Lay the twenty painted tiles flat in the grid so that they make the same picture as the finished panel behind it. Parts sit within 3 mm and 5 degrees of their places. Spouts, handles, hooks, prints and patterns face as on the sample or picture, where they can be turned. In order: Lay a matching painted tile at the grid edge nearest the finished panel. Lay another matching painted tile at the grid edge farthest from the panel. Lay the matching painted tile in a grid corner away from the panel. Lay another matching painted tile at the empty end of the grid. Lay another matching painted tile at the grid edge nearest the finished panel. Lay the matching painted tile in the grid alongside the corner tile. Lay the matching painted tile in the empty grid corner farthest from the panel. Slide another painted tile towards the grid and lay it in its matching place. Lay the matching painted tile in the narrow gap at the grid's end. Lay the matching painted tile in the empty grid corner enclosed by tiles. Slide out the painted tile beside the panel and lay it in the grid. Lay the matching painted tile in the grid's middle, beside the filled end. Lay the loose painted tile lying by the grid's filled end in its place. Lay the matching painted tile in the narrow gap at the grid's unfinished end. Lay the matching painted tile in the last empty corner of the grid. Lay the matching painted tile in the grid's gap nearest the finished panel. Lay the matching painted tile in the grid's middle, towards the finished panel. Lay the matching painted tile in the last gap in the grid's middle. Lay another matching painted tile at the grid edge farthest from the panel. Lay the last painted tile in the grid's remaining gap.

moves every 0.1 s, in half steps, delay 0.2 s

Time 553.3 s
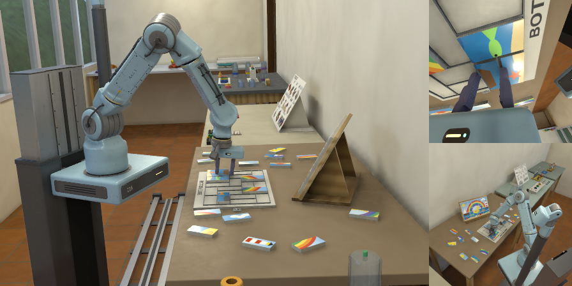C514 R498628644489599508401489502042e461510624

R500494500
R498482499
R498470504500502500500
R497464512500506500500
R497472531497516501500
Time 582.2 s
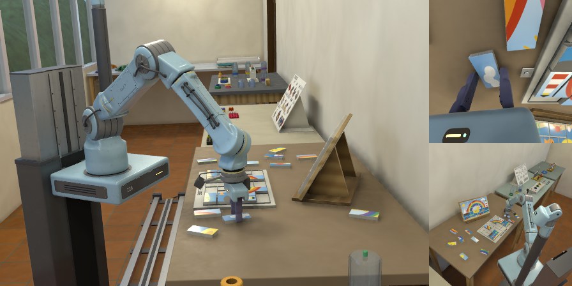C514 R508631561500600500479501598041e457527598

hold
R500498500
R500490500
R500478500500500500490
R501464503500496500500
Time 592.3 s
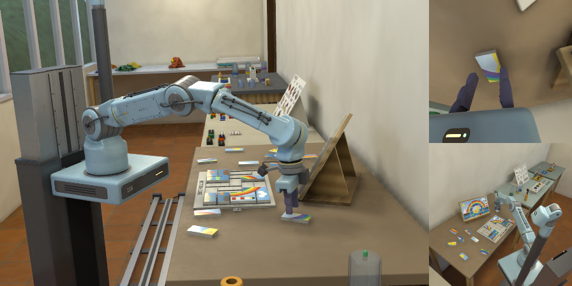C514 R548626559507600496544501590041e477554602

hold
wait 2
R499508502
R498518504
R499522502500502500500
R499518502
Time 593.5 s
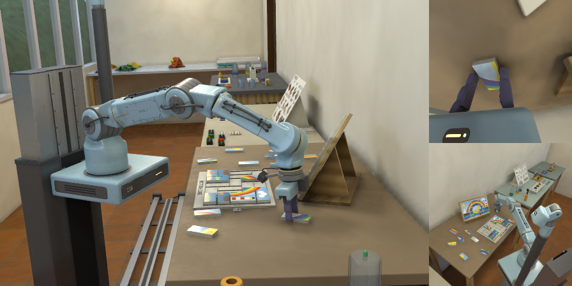C514 R548631559507600496545501590039e477556601

hold
hold
R500498500500500500490
R500490500
R500476500
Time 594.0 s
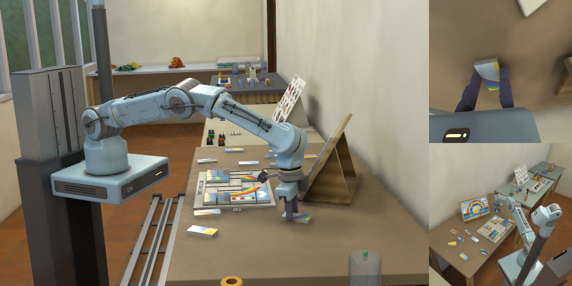C514 R548631559507600496545501590034e477556601

R498462504498496499500
R492456512500488500500
R480460535500472500500e470436499
R467472558500456500500
R456482577500442500500
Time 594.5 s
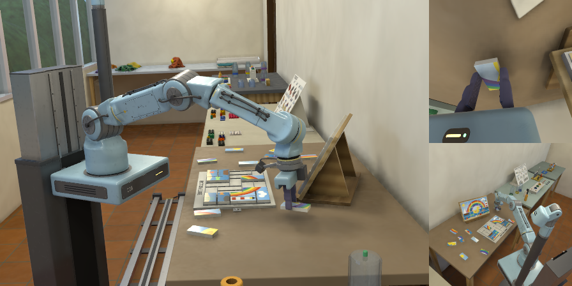C514 R547623561508600496539501592034e476550602

R449492584502432501500
R443498591502424501500
R437500599502416501500
R433500608500408500500
R432498605500406500500
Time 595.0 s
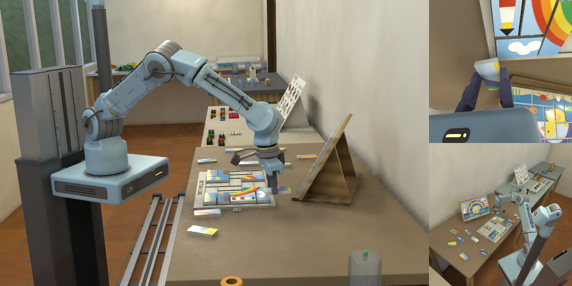C514 R533620583508600501477501597034e463529603

R433500604502406501500
R435502604502406501500
R440504598500412500500e477478503
R448510586500420500500e488486503
R460516563502438501500e498496504
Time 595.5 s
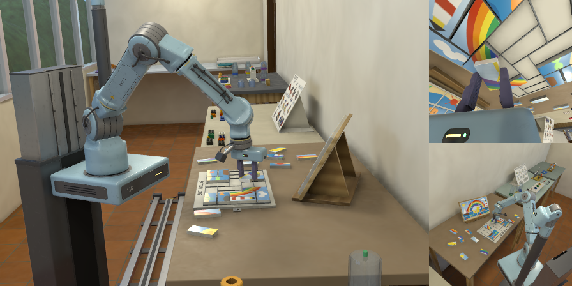C514 R515620612504600507410501543034e453516606

R477520542501460503500e506504501
R487518523500480500500
R495512506500492500500
R497508501
hold
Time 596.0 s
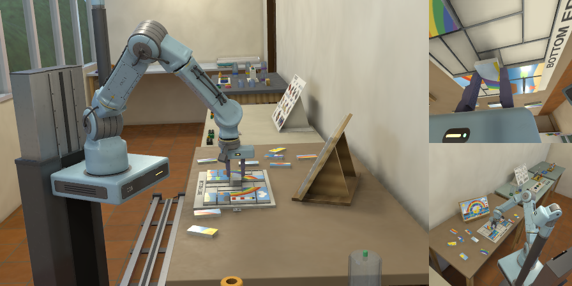C514 R507624625501600508400501502034e452515606

hold
hold
R501506498
R501512498
R501516498
R500514500
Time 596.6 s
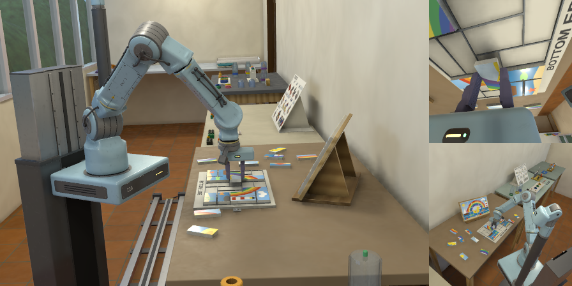C514 R507626625500600508400500502034e453516606

R500510500
R500506500
R500506500500502500500
hold
hold
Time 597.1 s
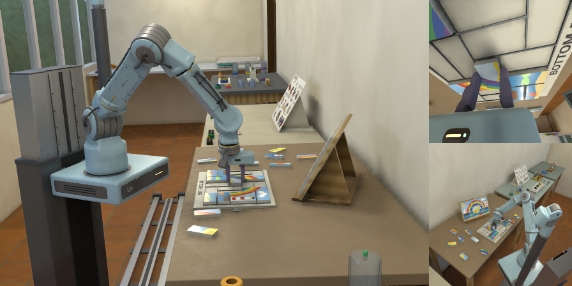C514 R507629625500600508400500502034e454518605

R502502501500500500510
R502502501500500500507
hold
hold
R501498498
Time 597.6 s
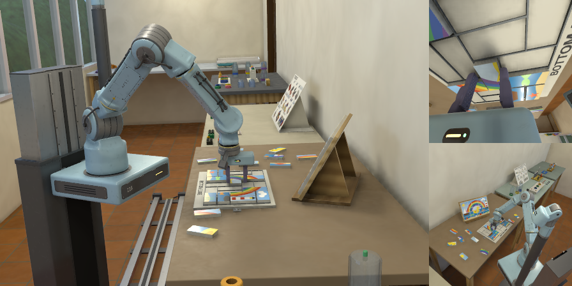C514 R507629625500600508400500502041e455518605

R500486500
R499474502
R501464507500504500500
R508460517499512502500
R523472546499530502500
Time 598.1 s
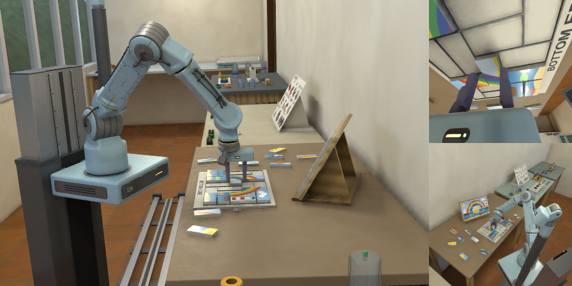C514 R507625625500600508400500503041e453516606

R538490576498550504500
R552498598498564505500
R561498613496574505500
R567500623496582505500
R572500627496586505500
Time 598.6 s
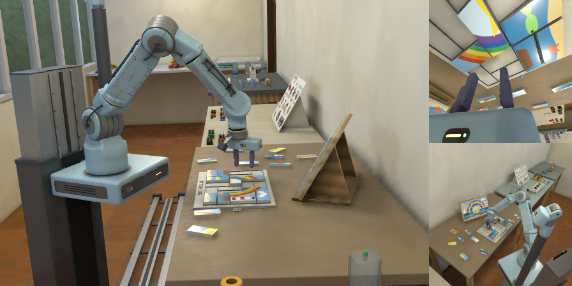C514 R517620644500600506410498544041e460512619

R577500630496588505500e563524608
R577502630497588503500
R577502625497590503500
R578504623497588503500
R571510609497580501500
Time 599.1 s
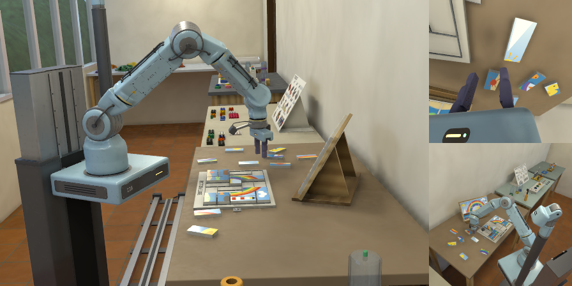C514 R537620678500600502471498596041e477517649

R564516597496570498500
R546520569498552499500
R527522541500530500500
R513518515500514500500
R503512503
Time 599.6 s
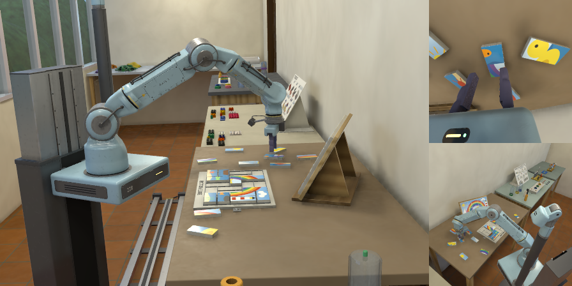C514 R552624704500600500533500595041e487531675

R500506500
hold
hold
hold
R497508497
R496518498
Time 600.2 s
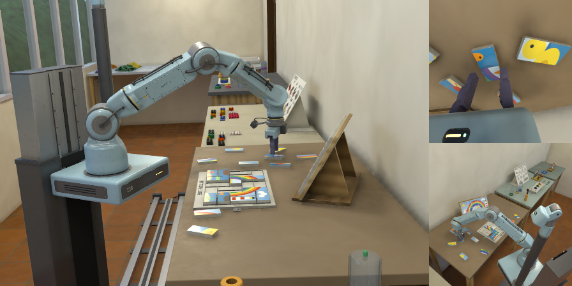C514 R553626705500600500536500593041e489534678

R496520498
R497516501
R500510500
R500506500500502500486
hold
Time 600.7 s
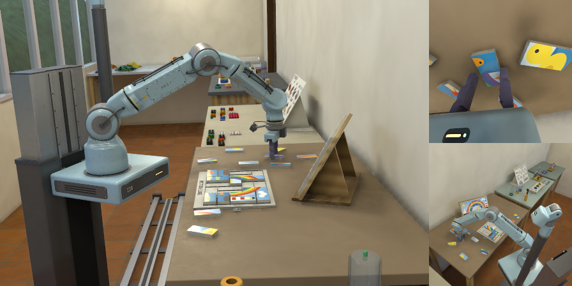C514 R553630705501600500536500593041e489535678

R500500500500500500500
R500500500
hold
hold
R500498500500500500490
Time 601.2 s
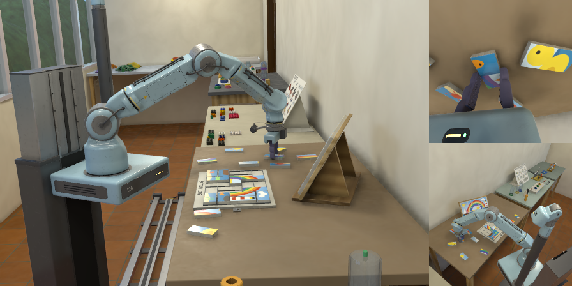C514 R553631705501600500536500593034e489536678

R500488500
R500476500
R497464497
R494458489500498500500
R483460466497496501500
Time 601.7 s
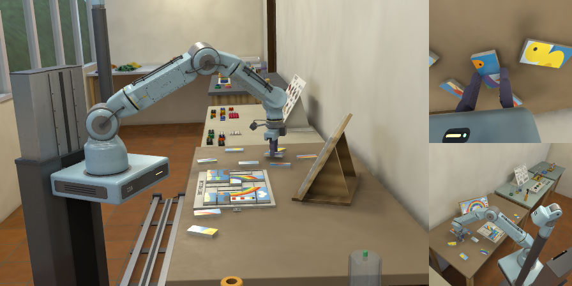C514 R553627705501600500536500593034e489534677

R470470440497494501500
R458484413497492501500e474452440
R449496395497488503500
R444500387497488503500
R444500387496488500500
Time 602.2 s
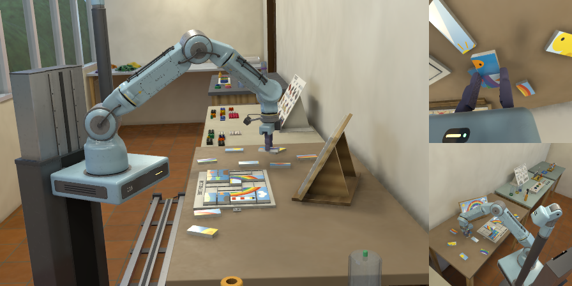C514 R545620689500600498531502595034e483523669

R443500384496488500500
R443500384495488502500
R443500384495488502500
R443500384495488502500
R443500384495488502500
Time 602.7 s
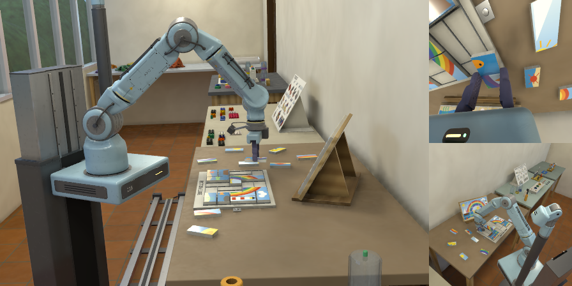C514 R530620658499600494520506598034e474513652

R444500387496488500500
R444500387496488500500
R446502387496490500500
R451508399496490500500
R456512412497490501500e474502451
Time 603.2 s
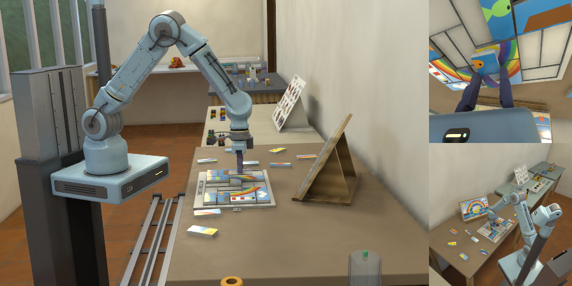C514 R515620625500599490508510599034e464507636

R470514440497494501500e484506462
R484516468
R494512489
R498506495
R500502500
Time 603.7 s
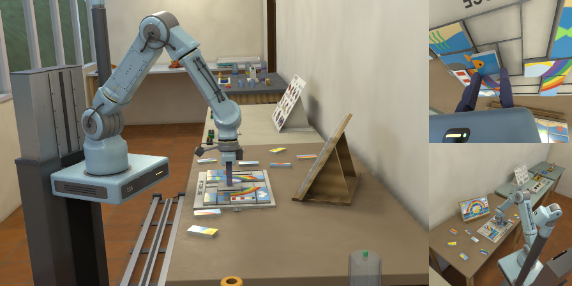C514 R506624608500599487502513599034e459508625

hold
R500500500500498500500
hold
hold
hold
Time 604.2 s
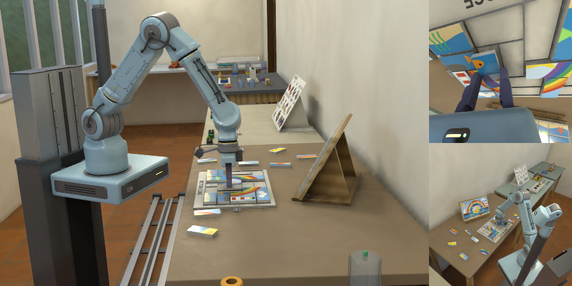C514 R506624608500599487502513599034e459508625

R502506501
R502512501
R500516500
R500514500
R500510500
R500506500
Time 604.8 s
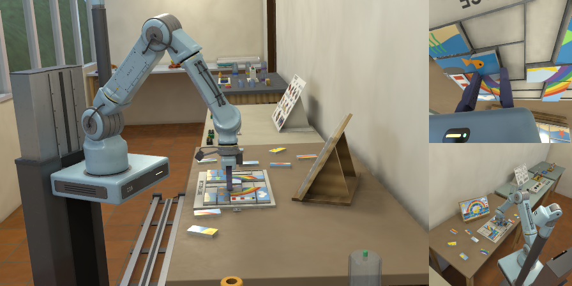C514 R506627608500599487502513599034e460509624

R500504500
hold
R500502500
hold
hold
R500502500500500500510
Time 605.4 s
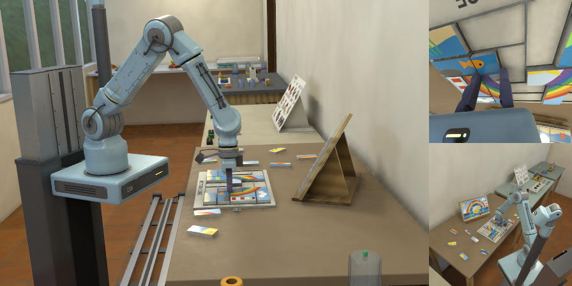C514 R506628608500599487502513599034e462510624

R500502500500500500507
R500500500
hold
R499494502
R501482503
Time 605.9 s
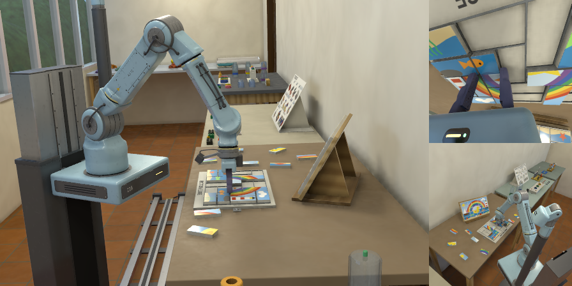C514 R506629608500599487502513599041e462511624

R498472499
R495466491
R486472472502498501500
R473482444506494501500
R458494417509492500500
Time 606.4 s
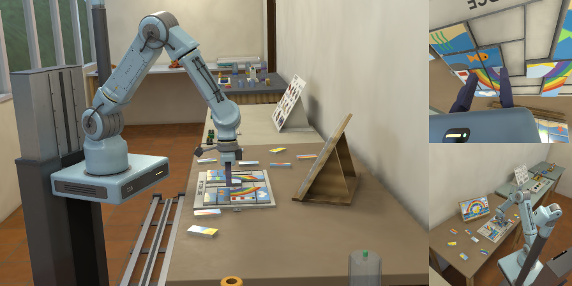C514 R506623607500599487502513599041e458507625

R447500395511490500500
R446506392511490500500
R449512395511490500500
R461518421509492500500
R476520452
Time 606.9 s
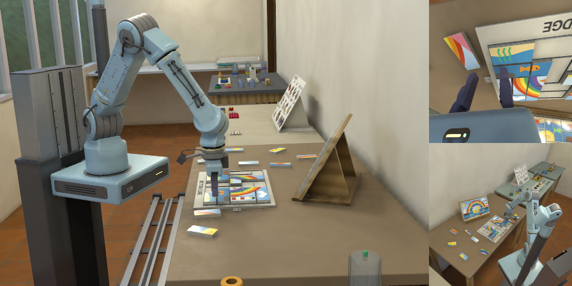C514 R493622581500600496493504600041e445509608

R488518477501498498500
R497514492500498500500
R499508497
hold
hold
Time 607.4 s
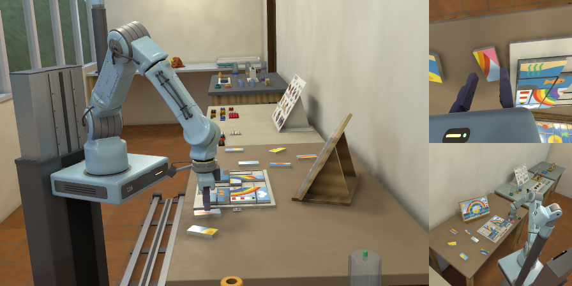C514 R488626572500600499490501599041e440515598

hold
R502510501
R502518501
R500520500
R500518500
R500512500
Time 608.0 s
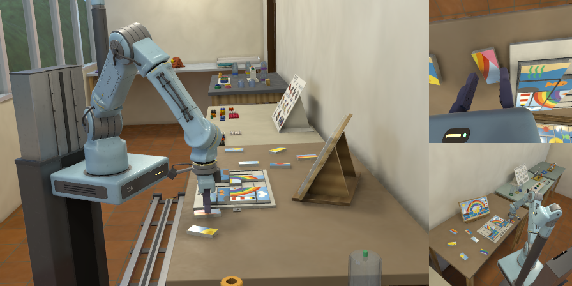C514 R489628572500600499490501599041e441516597

R500506500500500500486
hold
hold
hold
hold
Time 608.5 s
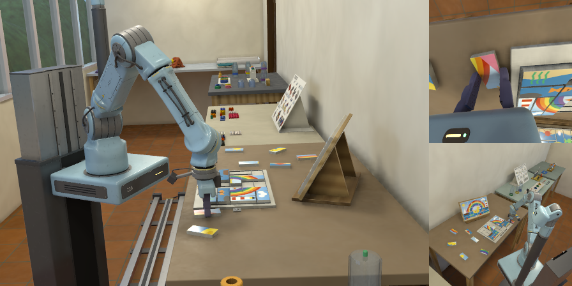C514 R489631572500600499490501599035e442517596

hold
R500498500500500500490
R500488500
R500476500
R502462505
R505456513
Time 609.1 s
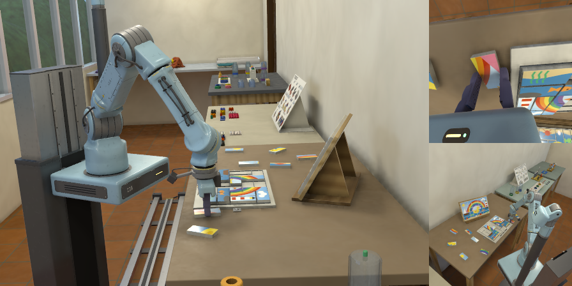C514 R489630572500600499490501599034e442517596

R515460535498500499500
R525470562498502499500
R536484591496504500500
R543496609496506500500e543480561
R547502618496506500500e547484565
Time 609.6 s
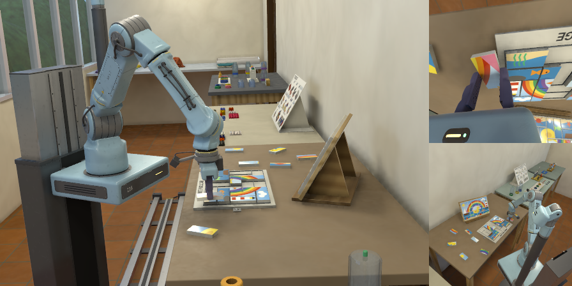C514 R491621577501600498490502599034e441509604

R547502620496506500500e550486573
R545500619494506499500e549490577
R547500620494506499500e548494579
R547502618496506500500e547500576
R546504617495506502500e546504578
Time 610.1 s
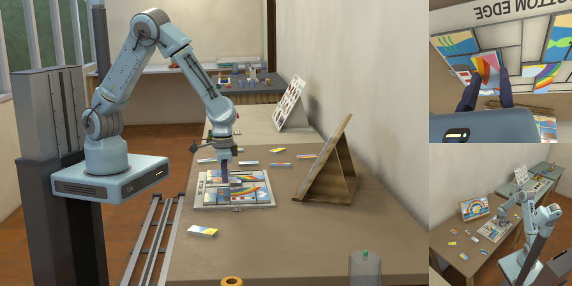C514 R504620611501600493496507600034e454505624

R542508607496504500500e542508572
R536512591496504500500e538512561
R525514562e529514542
R514514537498502499500e520512524
R505512513e512508508
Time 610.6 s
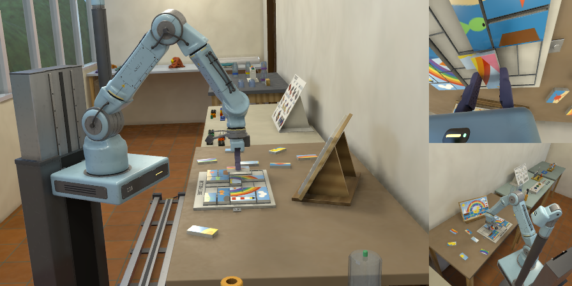C514 R515622641500599488501512599034e465506643

R502508505e506506501
hold
hold
hold
hold
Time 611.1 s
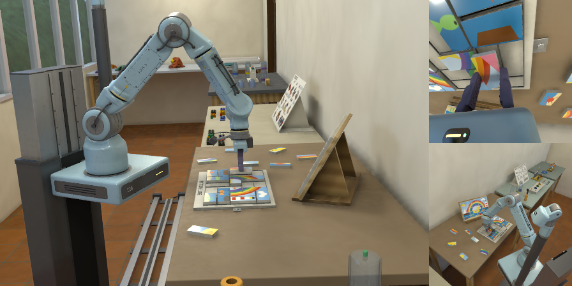C514 R517624646500599488502512599034e468508647

R498508499
R496514498
R498516499
R500514500
R500512500
R500508500
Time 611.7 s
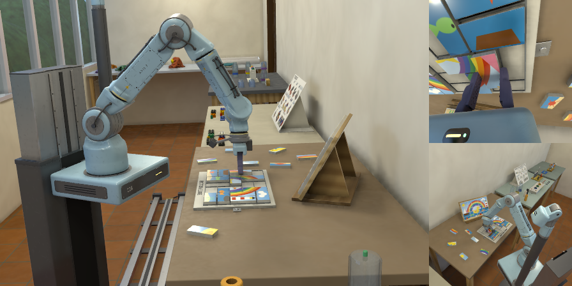C514 R517627646500599488502512599034e470510647

R500504500
hold
hold
R500502500500500500510
R500502500500500500507
hold
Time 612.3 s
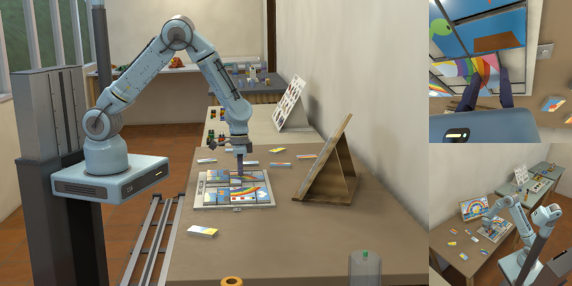C514 R517629646500599488502512599034e471511647

hold
R500494500
R500482500
R502472505
R503466512
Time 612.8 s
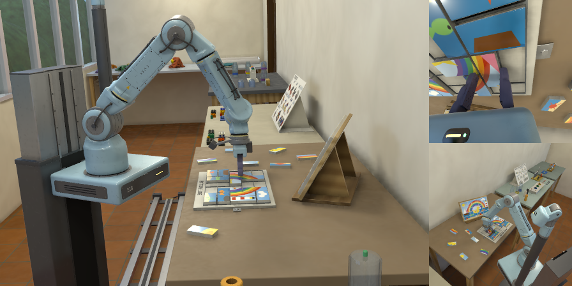C514 R516628646500599487502513599041e471510647

R507470532502500501500
R514482561506500501500
R524494592509500500500
R530500617511502500500
R530506621511502500500
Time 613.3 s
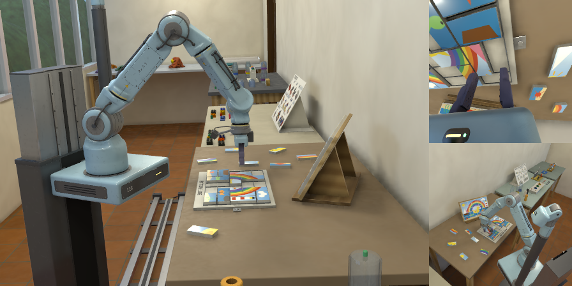C514 R519621656500600491502509600041e468507649

R528512612510500498500
R522518587507500499500
R513520554504500500500
R507520527504500500500
R502514510
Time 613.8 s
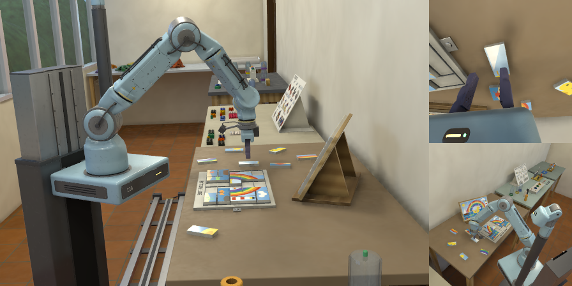C514 R526624684500600498503502600041e474513661

hold
R501502498
hold
hold
hold
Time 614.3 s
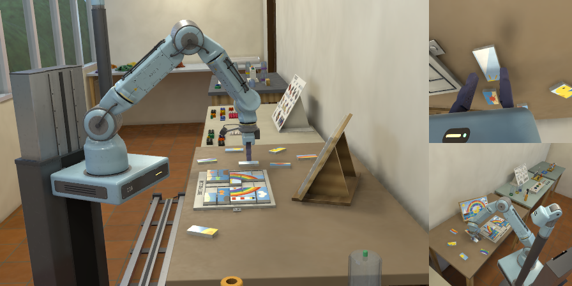C514 R526626687501600500503500600041e477515663

R497508501
R497516501
R497520501
R498518499
R498512499
hold
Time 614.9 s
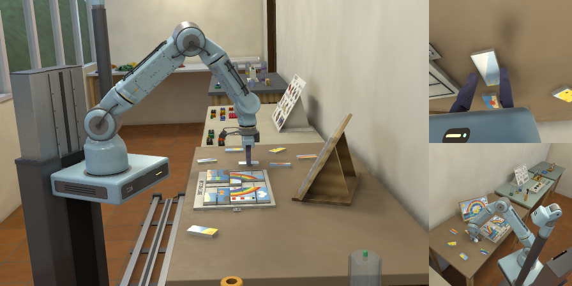C514 R526630687501600500503500600041e478517663

hold
R502500501500500500486
hold
hold
hold
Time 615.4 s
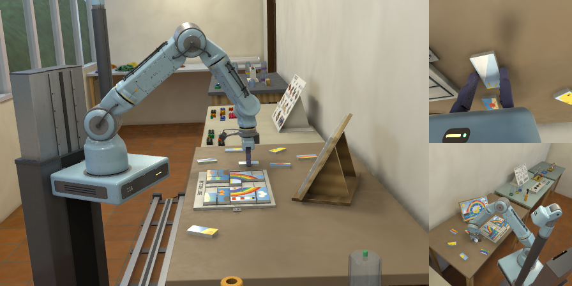C514 R526631687500600500503500600037e479517663

hold
hold
R500498500500500500490
R500488500
R498476499
R498464495498500499500
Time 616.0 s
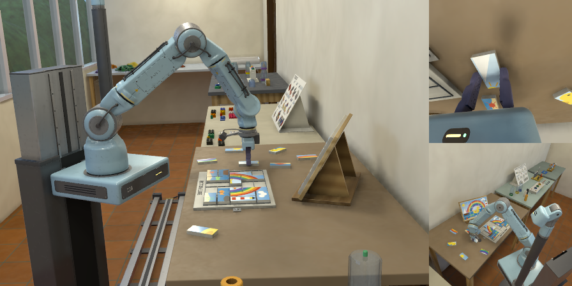C514 R526631687500600500503500600034e479517663

R497458488
R491460467496500500500
R484472444493500501500
R477488424491500500500e478480466
R472500406490498502500e480484462
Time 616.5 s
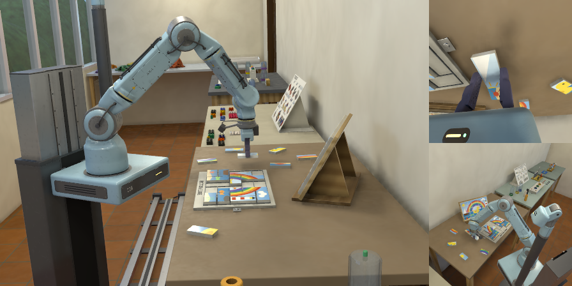C514 R525622683501600498503502600034e473511661

R472508406490498502500e485488471
R475512420489500500500e490492478
R483514446e497498488
R492514470496500500500e502504495
R497512488e505506498
